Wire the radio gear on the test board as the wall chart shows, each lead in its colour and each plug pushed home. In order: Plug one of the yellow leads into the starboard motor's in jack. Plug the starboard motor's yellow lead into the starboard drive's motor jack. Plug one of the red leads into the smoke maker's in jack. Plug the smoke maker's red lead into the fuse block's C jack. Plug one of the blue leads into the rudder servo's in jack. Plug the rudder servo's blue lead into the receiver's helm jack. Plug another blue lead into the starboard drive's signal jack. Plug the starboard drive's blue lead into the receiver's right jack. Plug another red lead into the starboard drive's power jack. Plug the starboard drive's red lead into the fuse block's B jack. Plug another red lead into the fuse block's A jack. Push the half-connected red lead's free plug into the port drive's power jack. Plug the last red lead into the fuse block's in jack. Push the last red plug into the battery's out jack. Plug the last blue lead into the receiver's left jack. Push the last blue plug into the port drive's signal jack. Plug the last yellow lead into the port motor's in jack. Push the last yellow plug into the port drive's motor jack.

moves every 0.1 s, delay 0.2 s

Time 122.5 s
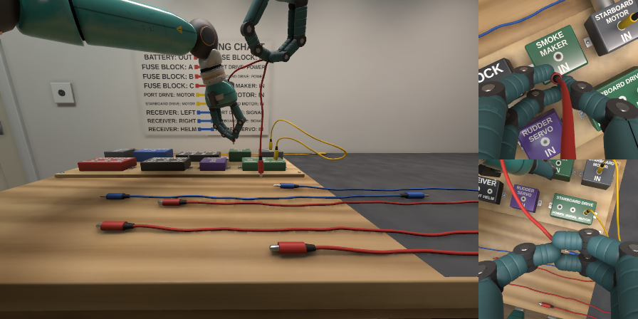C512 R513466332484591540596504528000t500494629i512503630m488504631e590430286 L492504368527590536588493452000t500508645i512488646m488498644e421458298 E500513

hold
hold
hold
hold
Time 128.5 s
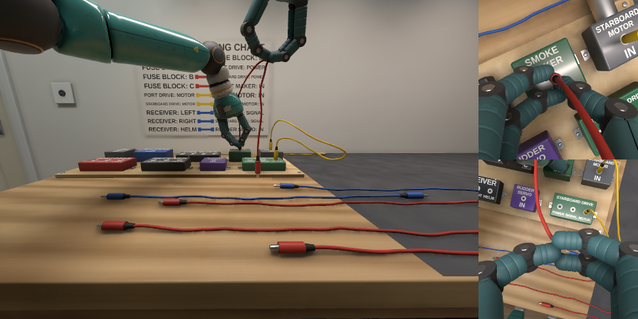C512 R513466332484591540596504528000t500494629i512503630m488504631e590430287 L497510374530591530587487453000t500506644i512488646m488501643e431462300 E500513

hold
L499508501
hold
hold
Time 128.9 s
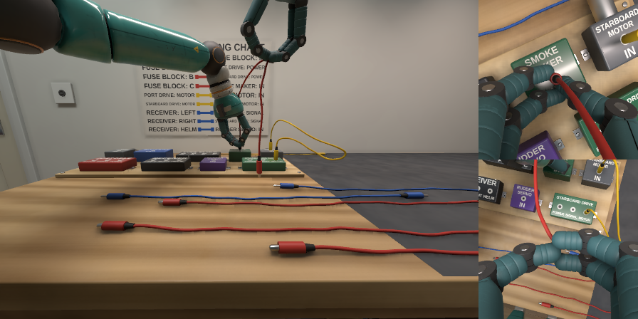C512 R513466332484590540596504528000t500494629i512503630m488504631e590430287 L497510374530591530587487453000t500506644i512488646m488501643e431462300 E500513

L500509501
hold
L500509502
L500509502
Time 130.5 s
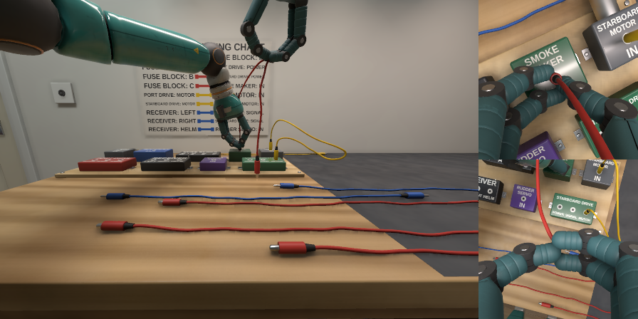C512 R513466332484591540596504528000t500494629i512503630m488504631e590430286 L497511374529591530587487453000t500506644i512488646m488501643e431462300 E500513

hold
hold
L500507500
hold
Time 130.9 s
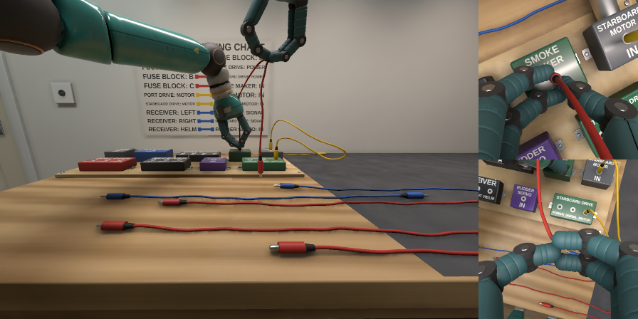C512 R513466332484591540596504528000t500494629i512503630m488504631e590430286 L497511374529591530587487453000t500506644i512488646m488501643e431462300 E500513

hold
hold
hold
hold
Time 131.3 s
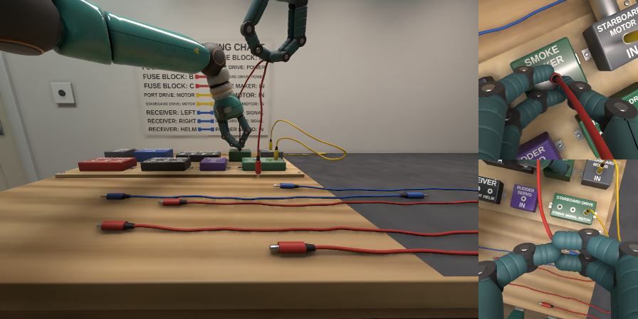C512 R513466332484591540596504528000t500494629i512503630m488504631e590430286 L497511374529591530587487453000t500506644i512488646m488501643e431463300 E500513

L500505500
L500502500
L500499500
L500498500
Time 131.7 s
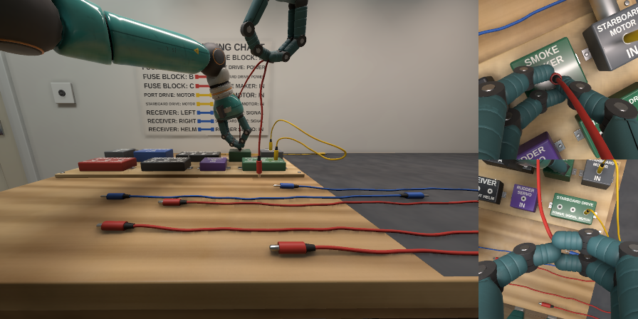C512 R513466332484591540596504528000t500494629i512503630m488504631e590430286 L497511374529591530587487453000t500506644i512488646m488501643e431462300 E500513

L500497500
hold
L500498500
hold
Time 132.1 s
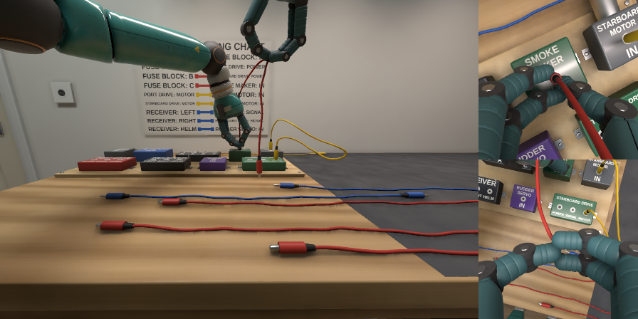C512 R513466332484591540596504528000t500494629i512503630m488504631e590430286 L497511373529591529587487453000t500506644i512488646m488501643e432462300 E500513

hold
Lt500490495i500513495m500505497
Lt500501500i500501500m500501500
L500499500t500501500i500499500m500499500
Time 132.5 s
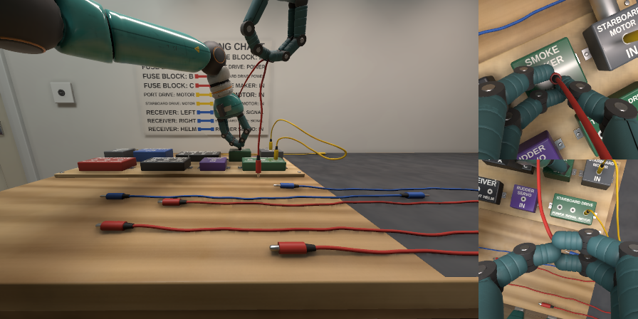C512 R513466332484591540596504528000t500494629i512503630m488504631e590430286 L497511373529591529587487453000t500506644i512488646m488501643e432462300 E500513

Lt500502500i500498500m500497500
Lt500503499i500497499m500496499
Lt500508500i500492499m500488501
Lt500510501i500491500m500486503
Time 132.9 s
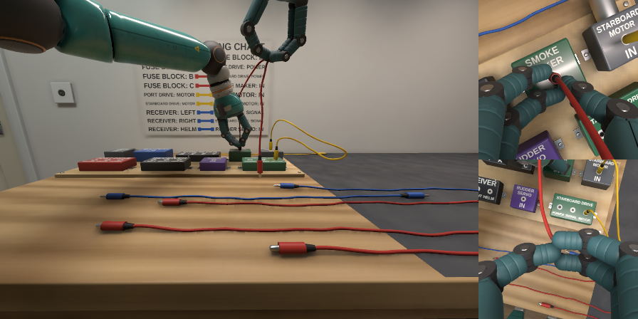C512 R513466332484591540596504528000t500494629i512503630m488504631e590430286 L497510374529591529587487453000t500509645i512486647m488500643e432462300 E500513

Lt500508501i500495500m500487503
Li500501500m500491502
Lt500502500i500503500
Lm500497501
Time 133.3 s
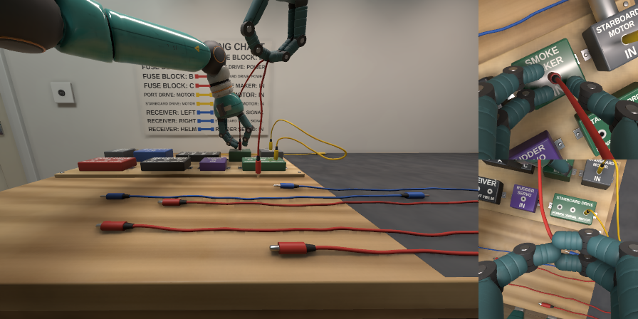C512 R513466332484591540596504528000t500494629i512503630m488504631e590430286 L497510374529591529587487453018t500518645i512478646m488487645e432462300 E500513

Lm500498501
L500501499
hold
L499499498
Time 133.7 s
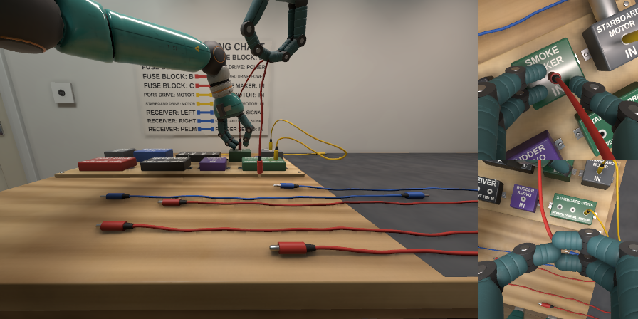C512 R513466332484591540596504528000t500494629i512503630m488504631e590430286 L497511374529591529587487453021t500520645i512481646m488482646e432462300 E500513

L497497496
L496493492
L494490488
L492486484
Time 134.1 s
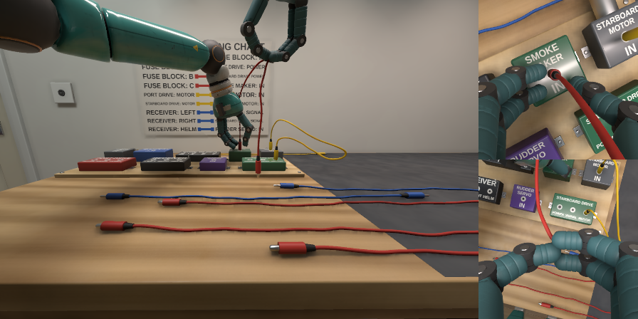C512 R513466332484591540596504528000t500494629i512503630m488504631e590430286 L496510373529591529587487453021t500520645i512481646m488481647e430462300 E500513

L491485481
L493488484e484489496
Re500496498 L496494492
hold
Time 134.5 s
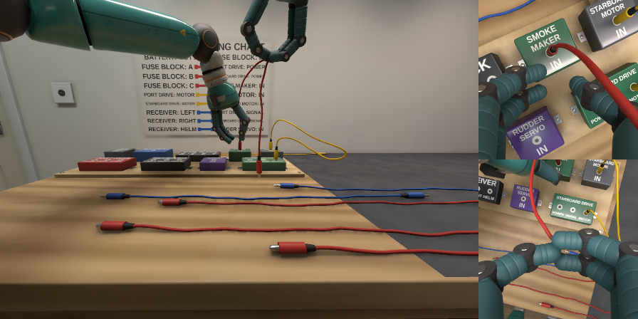C512 R513466332484591540596504528000t500494629i512503630m488504631e590430286 L493504366529591529587487453021t500520645i512481646m488481647e422459298 E500513

hold
hold
hold
R500502500 L493486499t500502500i500498500m500498500
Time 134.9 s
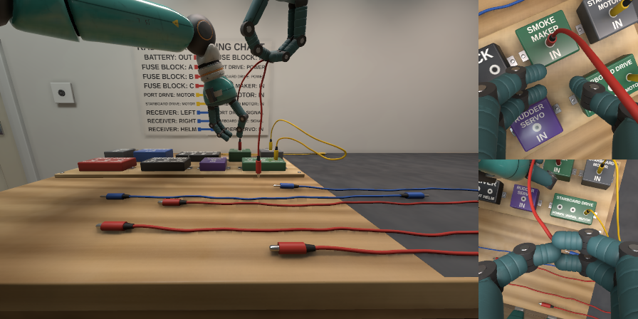C512 R513466332484591540596504528000t500494629i512503630m488504631e590429286 L492503364529591529587487453021t500520645i512481646m488481647e420457298 E500513

R500503500 L486472496501501498500
R500504500 L485471489502501497500t500502500m500498500
R499505500 L488481482502501498500
R498506500 L492489475501501498500
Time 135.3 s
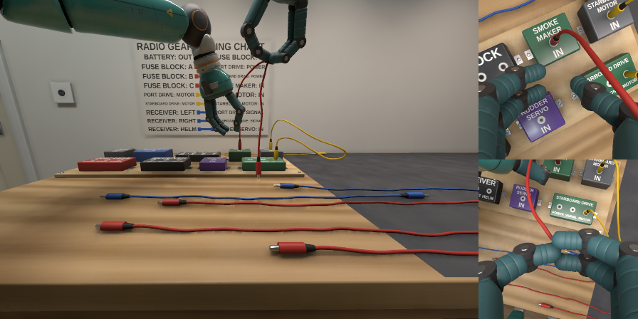C512 R513466332484591540596504528000t500494629i512503630m488504631e590429286 L489497363530591529587486453024t500521645i512480646m488480647e417454297 E500513

R498507499 L494496468501501498500
R497507499 L495500463501501497500
R497506500 L496502462501501497500
R495505500 L497502462501502498500
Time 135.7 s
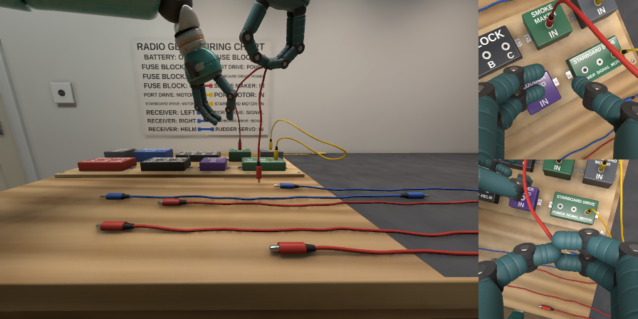C512 R512469332484591540596505527000t500494629i512503630m488504631e590430286 L486491352534589531586485451026t500522645i512479646m488479647e406452292 E500513

R494505499 L497503462501502498500
R491504499 L497503462501501497500
R489502499 L496503462500501497500
R489501499 L497503462500501498500e484496487
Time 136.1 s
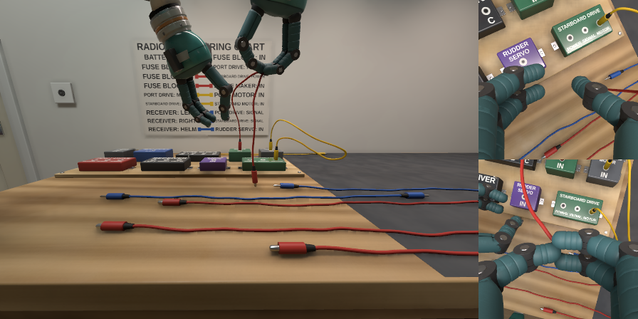C512 R510471332485591540596504528000t500494629i512503630m488504631e589431287 L484492335538587533584483449026t500522645i512479646m488479647e395452286 E500513

R489501500 L498504465501501498500e487495488
R490502500 L502510472501501498500
R491501499 L507517480501502498500
R495500500 L512523491501502497500
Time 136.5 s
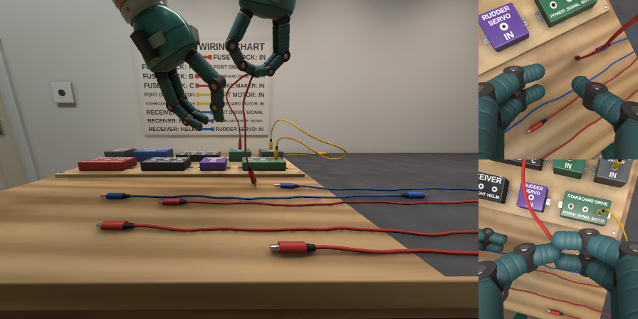C512 R505472331485591539596504527000t500494629i512503630m488504631e585431289 L483493319541584534583481448026t500522645i512479646m488479647e388451280 E500513

L514527498501501497500
L510518501
hold
L500501500
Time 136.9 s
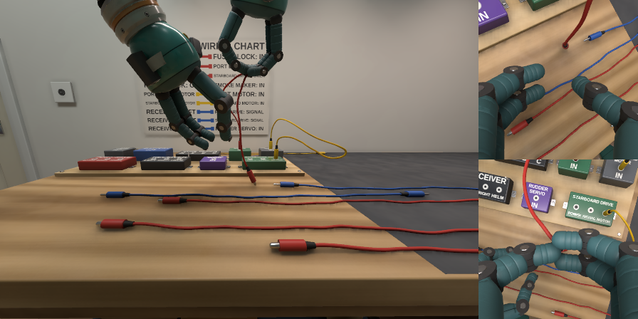C512 R504475335484591539596504528000t500494629i512503630m488504631e584434295 L490505318545582535582479446026t500522645i512479646m488479647e390459285 E500513

hold
R500500500 L501502500500501499500
L505510500499506496500
L510518500499510493500
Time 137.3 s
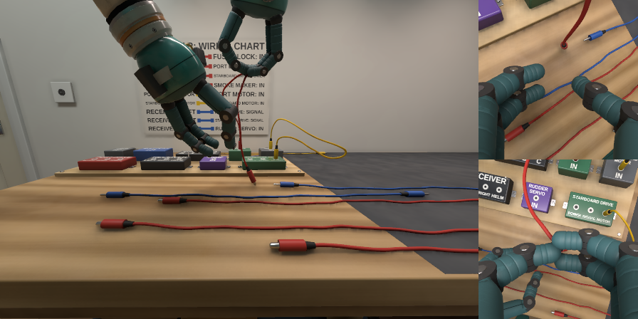C512 R504475335484591539596504528000t500494629i512503630m488504631e584434295 L490507318545582535581478446026t500522645i512479646m488479647e391461286 E500513

L511520502499511492500
L511517505499510492500
L510513508500506495500
L510509510
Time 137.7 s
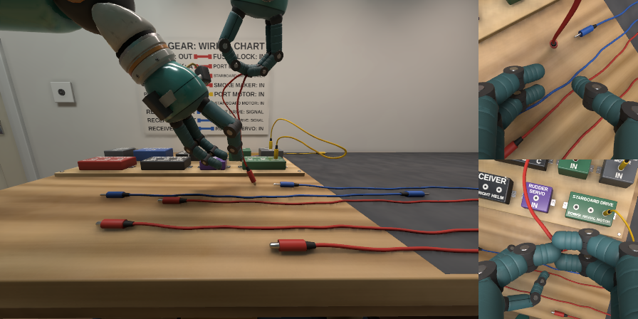C512 R504475335484591539596504528000t500494629i512503630m488504631e584434294 L494513318556578528572471437026t500522645i512479646m488479647e389467285 E500513

L510506512e510502508
L508505512
L504503508
hold
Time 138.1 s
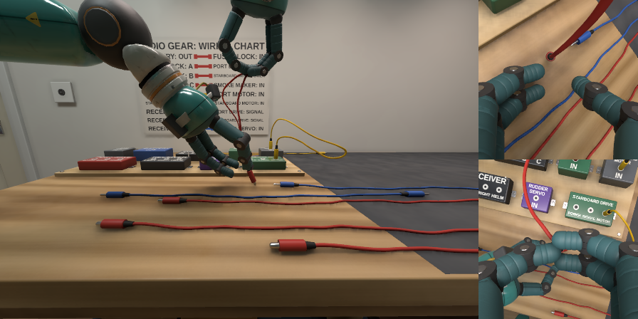C512 R504475335484591539596504528000t500494629i512503630m488504631e584434294 L499518322561575525567468433026t500522645i512479646m488479647e392471287 E500513

L500500500
hold
hold
hold
L503502502
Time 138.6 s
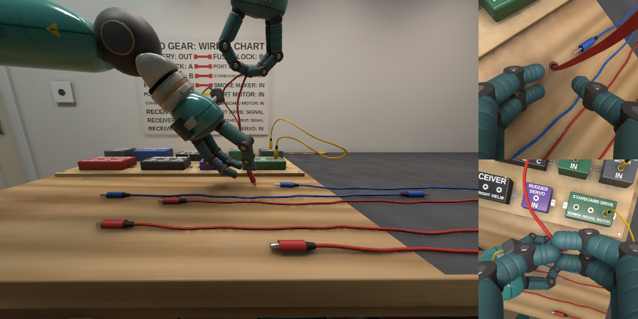C512 R504475335484591539596504528000t500494629i512503630m488504631e584434294 L500519325561575525567468433026t500522645i512479646m488479647e393471288 E500513

L505505505499500500500
L506507505
L505507504
L504506502
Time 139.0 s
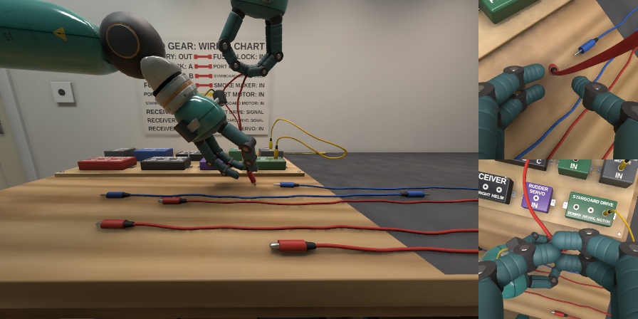C512 R504475335484591539596504528000t500494629i512503630m488504631e584434294 L501520325561576525567468433026t500522645i512479646m488479647e395472289 E500513

L503506501
L502504501
hold
hold
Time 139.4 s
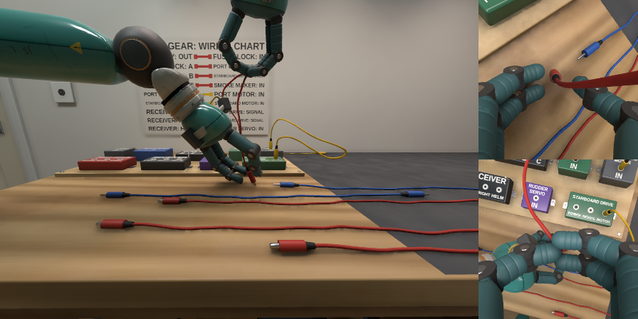C512 R504475335484591539596504528000t500494629i512503630m488504631e584434294 L503523327560576525567468433026t500522645i512479646m488479647e396474290 E500513

Lt500496500i500504500m500505500
Lt500495500
Li500504500m500505500
Lt500495500i500505500m500505500
Lt500495500m500505500
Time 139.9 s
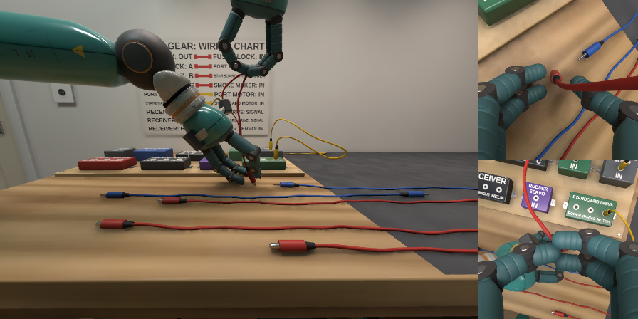C512 R504475335484591539596504528000t500494629i512503630m488504631e584434294 L503523327561576525567468434022t500520645i512480646m488481647e397474290 E500513

Lt500495500i500505500m500505500
Lt500495500i500505500m500506500
Lt500495500i500505500m500506500
Lt500495500i500505500m500506500
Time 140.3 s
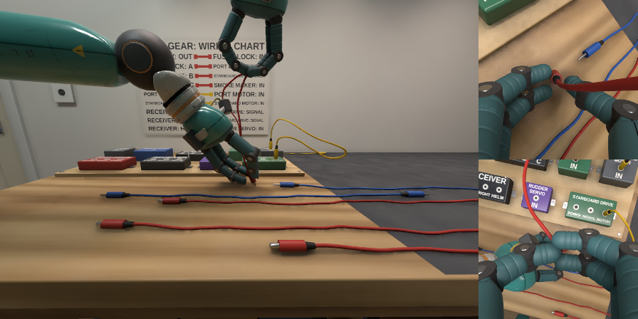C512 R504475335484591539596504528000t500494629i512503630m488504631e584434294 L503523327561576525567468434010t500513645i512486646m488488647e397474290 E500513

Lt500499499i500501499m500501499
Lt500496498i500504498m500502498
Lt500492496i500508496m500505497
Lt500490495i500509496m500506497
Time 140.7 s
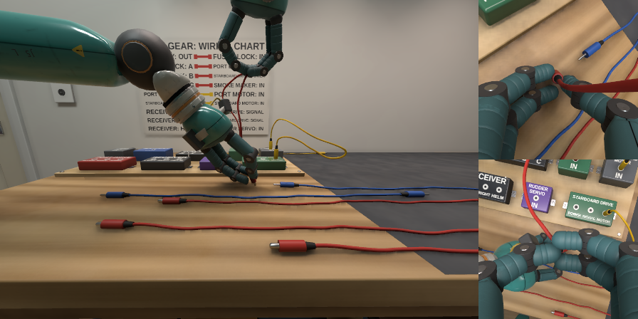C512 R504475335484591539596504528000t500494629i512503630m488504631e584434294 L503523327561576525567468434002t500510646i512488647m488494647e397474290 E500513

hold
Lt500492497i500510496m500503499
Lt500493497i500511496
hold
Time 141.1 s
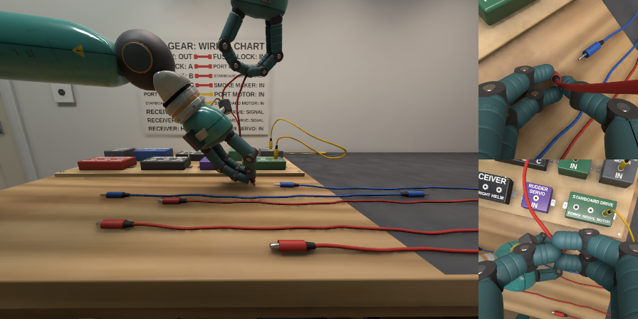C512 R504475335484591539596504528000t500494629i512503630m488504631e584434294 L503523327561576525567468434000t500508644i512488647m488498644e397474290 E500513

R502500500 L499498500
R515499500501498499500 L493488500500500501500
R527498500503496498500e525499489 L487476500500499502500
R528498501503496499500e526500488 L483473501500498504500
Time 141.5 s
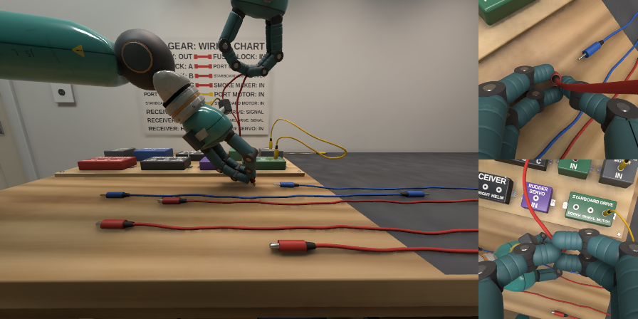C512 R505475335484591539596504528000t500494629i512503630m488504631e585434294 L503523327561576525567468434000t500508644i512488647m488498644e397474290 E500513

R522499503503496499500e521502490 L480476503499497506500
R517502509503495498500 L480480510498496507500
R513505516503495498500 L483481517499496507500
R509510522503496498500 L487485524499496507500
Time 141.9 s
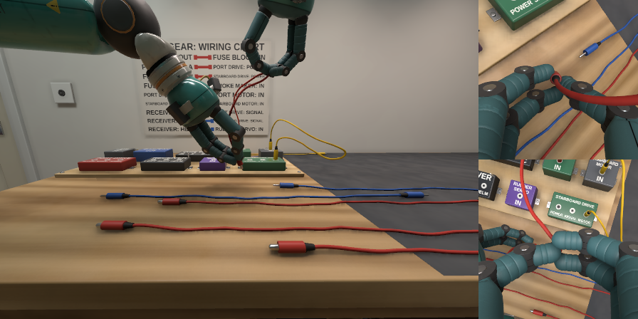C512 R514472332484589543594501533000t500494629i512503630m488504631e593432286 L494509323556579526571471435000t500508644i512488647m488498644e391463284 E500513

R506515526503496498500 L489489529499496507500
R501517528503496498500 L490493532499496507500
R496517529504496499500 L490494533499496507500
R492513530504495499500 L489497532499496507500
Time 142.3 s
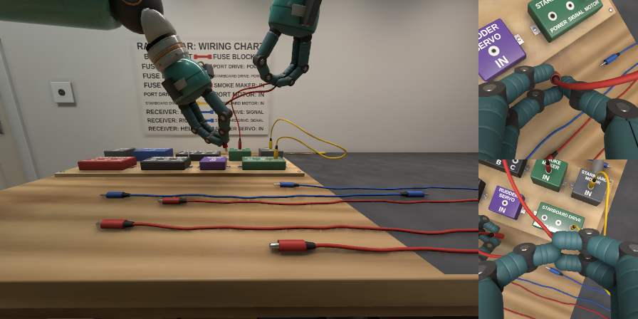C512 R520478343484588545592497539000t500494629i512503630m488504631e597439290 L489506335547584527577477440000t500508644i512488647m488498644e395461289 E500513

R489510531504495498500e484506510 L488499533499496507500e517493509
R487506532504496498500e482505510 L488500533499495507500
R487502532504496499500e479505511 L489499532500495507500
R487503531503496499500e479505510 L488502532500496507500
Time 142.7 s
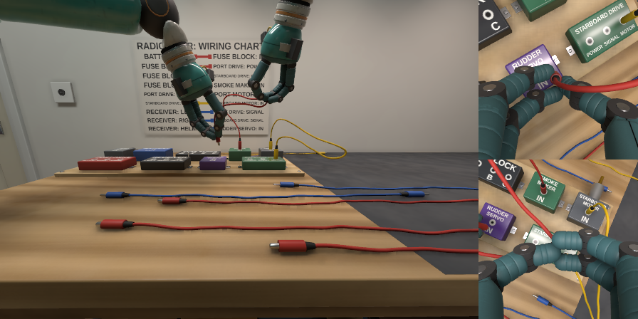C512 R517485358482585549588492546000t500494629i512503630m488503631e592443295 L483504351535590527583485446000t500508644i512488647m488498644e402458293 E500513

R486504530504496498500 L488504531500496507500
R485510528504496498500 L487510529500497505500t500494497i500512495
R487513524504496499500 L487512525500498503500
R492509514 L492510515
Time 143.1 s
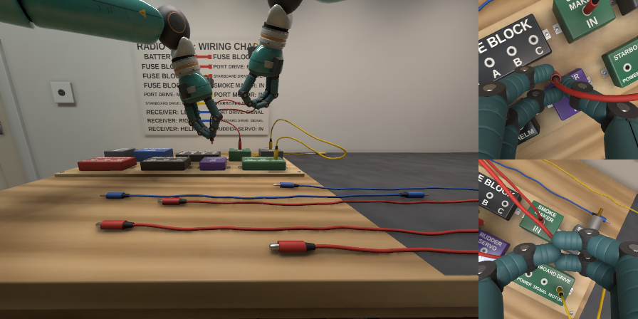C512 R510483369481583552585488551000t500494629i512503630m488503631e580442295 L476502362523593528587493451000t500508644i512488647m488498644e409454294 E500513

R497502504501499500500
R500499500
hold
L499500500
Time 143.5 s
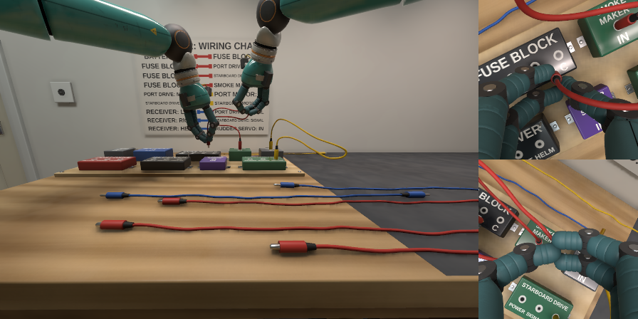C512 R507490379480582554583485554000t500494629i512503630m488503631e577449301 L474509372520594528588495453000t500508644i512488647m488498644e414459299 E500513

L500501501
L505502506499500500500
L509503510498500501500
L509504510
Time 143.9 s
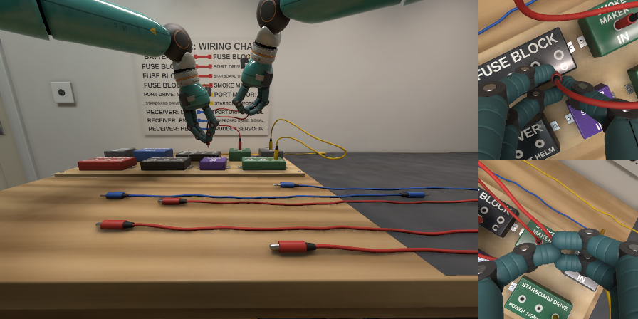C512 R506487375480582554583485553000t500494629i512503630m488503631e575446297 L472506369520594528588495453000t500508644i512488647m488498644e412456295 E500513

L507505508499500501500
L503505505t500491496i500509496
L502505503
L500505502
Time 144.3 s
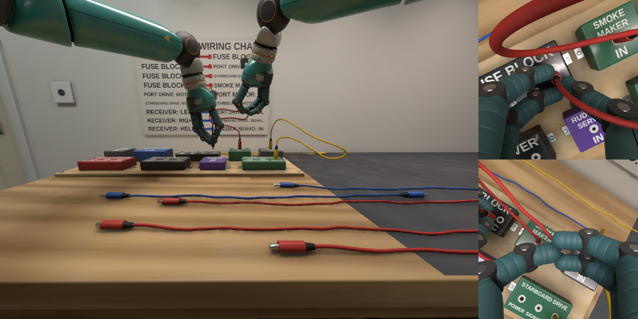C512 R506487375480582554583485553000t500494629i512503630m488503631e575446297 L476508373519595526588495453000t500508644i512488647m488498644e420457298 E500513

L500505500
L500504500
L500504500
hold
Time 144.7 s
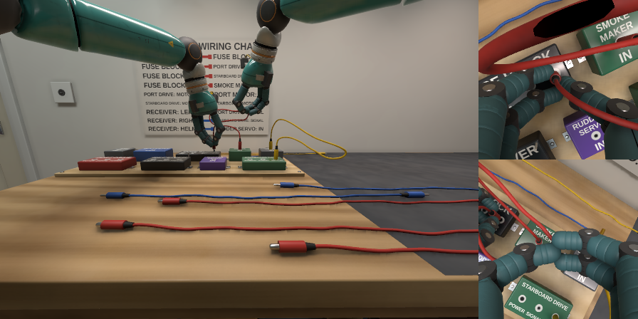C512 R506487375480582554583485553000t500494629i512503630m488503631e575446297 L476510373519595526588495453000t500507644i512488647m488498644e421458298 E500513

hold
hold
L500501500t500486493i500515494m500507497
L501501500t500479487i500521490m500513493
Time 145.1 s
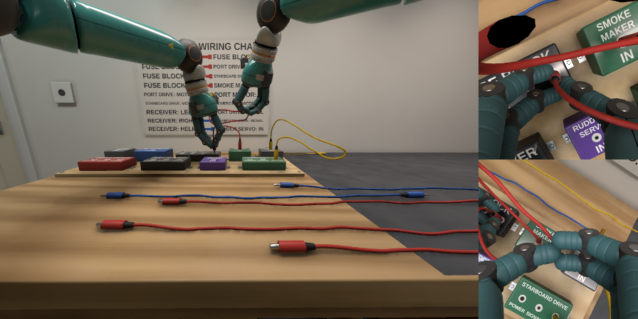C512 R506487375480582554583485553000t500494629i512503630m488503631e575446297 L476511373519595526588495453000t500507644i512488647m488498644e421459298 E500513

Lt500479487i500522490
L501501500
L501503500t500480488
L501506500
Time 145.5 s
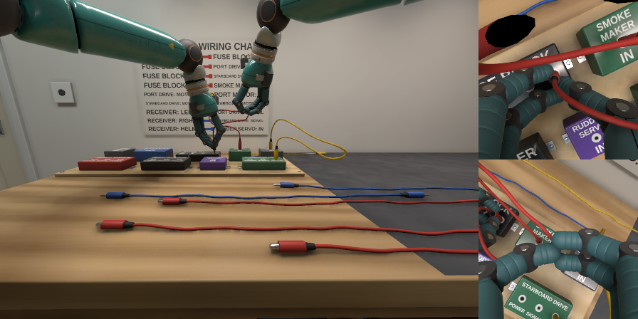C512 R506487375480582554583485553000t500494629i512503630m488503631e575446297 L476511373519595526588495453000t500506643i512488647m488500643e421459298 E500513

L500509500
L500510499
L500510499
hold
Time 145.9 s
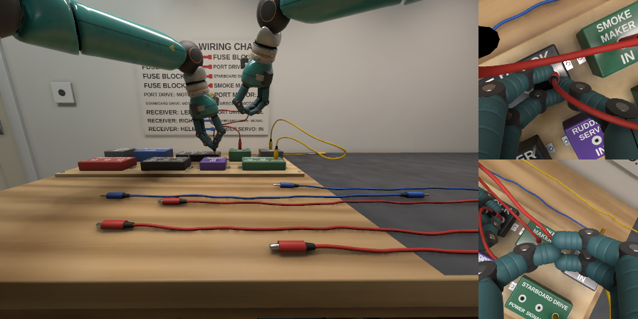C512 R506487375480582554583485553000t500494629i512503630m488503631e575446297 L476512374519594527588495453000t500505643i512487647m488501643e421459299 E500513

hold
L500508500
L501508500
L502509500
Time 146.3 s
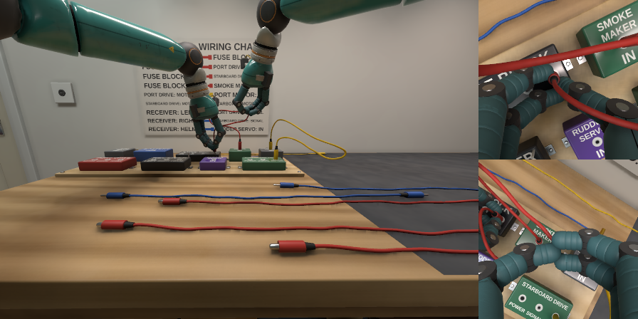C512 R506487375480582554583485553000t500494629i512503630m488503631e575446298 L477512374519594527588496453000t500505643i512487646m488501643e421459299 E500513

L502509500
hold
hold
hold
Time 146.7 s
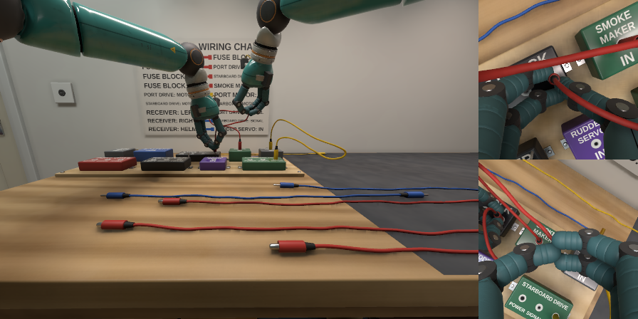C512 R506487375480582554583485553000t500494629i512503630m488503631e575446298 L477512374519594527588496453000t500505643i512487646m488501643e421460299 E500513

L499508499
hold
L498508499
hold
hold
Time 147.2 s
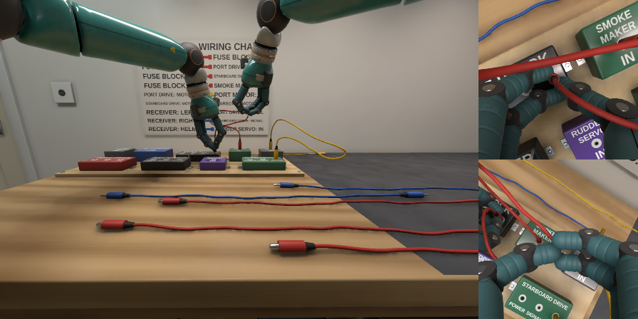C512 R506487375480582554583485553000t500494629i512503630m488503631e575446298 L477512374519594527588496453000t500505643i512487646m488501643e421460299 E500513

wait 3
L501509500
hold
L501509499
L501509499
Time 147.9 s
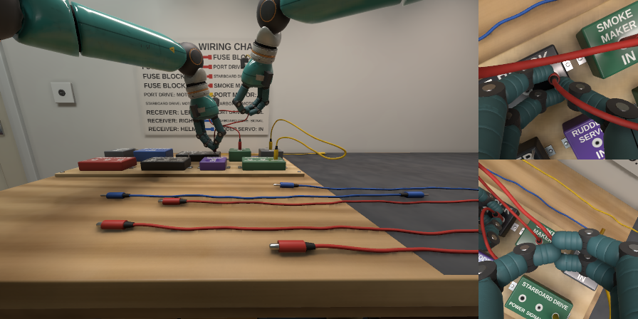C512 R506487375480582554583485553000t500494629i512503630m488503631e575446298 L477512374519594527588496453000t500505643i512487646m488501643e421460299 E500513

hold
hold
hold
L500506499
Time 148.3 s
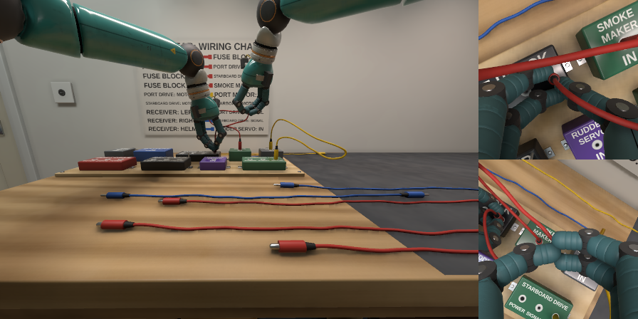C512 R506487375480582554583485553000t500494629i512503630m488503631e575446297 L477513374519594527588496453000t500505643i512487647m488501643e421460299 E500513

L499506499
L499506499
L499506499
hold
